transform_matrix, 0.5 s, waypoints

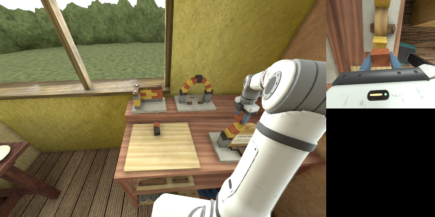R 534 -213 292, 0 -13 -99, -95 -31 4, 48. Base. Head 8 39. Camera 8 162 753, 77 10 -63, 13 -99 0
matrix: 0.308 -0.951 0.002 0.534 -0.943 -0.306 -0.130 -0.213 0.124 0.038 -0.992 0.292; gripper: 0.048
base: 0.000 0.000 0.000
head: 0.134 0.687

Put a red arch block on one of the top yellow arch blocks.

matrix: 0.166 -0.986 0.026 0.548 -0.973 -0.168 -0.161 -0.277 0.163 0.001 -0.987 0.269; gripper: 0.040
